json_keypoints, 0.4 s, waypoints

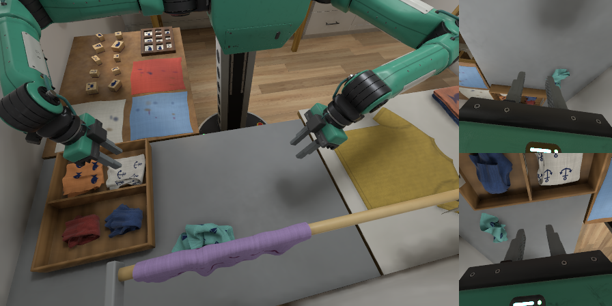R 477 -495 219, 4 34 -94, -100 0 -4, 36. L 557 -3 219, 1 -47 -88, 100 -4 3, 36. Base. Camera 826 -283 719, -50 15 -85, 24 97 3
{"right": {"points": [472.8, -535.3, 331.6, 505.4, -494.8, 219.9, 449.4, -494.5, 217.7]}, "left": {"points": [555.7, 53.3, 324.7, 585.0, -4.3, 219.8, 529.1, -2.1, 217.9]}, "base": [0.0, 0.0, 0.000]}

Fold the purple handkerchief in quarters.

{"right": {"points": [536.2, -491.0, 443.5, 578.3, -444.7, 337.3, 522.7, -444.5, 330.2]}, "left": {"points": [578.3, 0.2, 430.1, 620.2, -53.1, 327.2, 564.6, -54.1, 320.3]}}
